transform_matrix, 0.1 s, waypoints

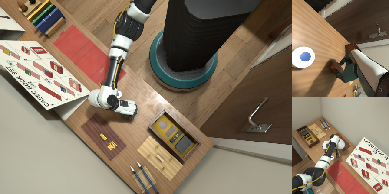R 468 -470 24, 47 2 -88, -4 100 0, 9, tips 15 30 124, 15 63 125, 6 44 65, -9 41 57, -21 39 52. Base. Camera 560 -407 1084, -16 2 -99, 16 99 0
matrix: -0.882 -0.044 0.469 0.468 -0.037 0.999 0.022 -0.470 -0.470 0.002 -0.883 0.024; gripper: 0.009; thumb: 0.015 0.030 0.124; index: 0.015 0.063 0.125; middle: 0.006 0.044 0.065; ring: -0.009 0.041 0.057; little: -0.021 0.039 0.052
base: 0.000 0.000 0.000

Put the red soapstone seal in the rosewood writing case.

matrix: -0.881 -0.048 0.471 0.468 -0.043 0.999 0.020 -0.470 -0.471 -0.002 -0.882 0.044; gripper: 0.000; thumb: 0.016 0.047 0.119; index: 0.018 0.045 0.119; middle: 0.006 0.045 0.063; little: -0.021 0.040 0.051
base: 0.000 0.001 0.001
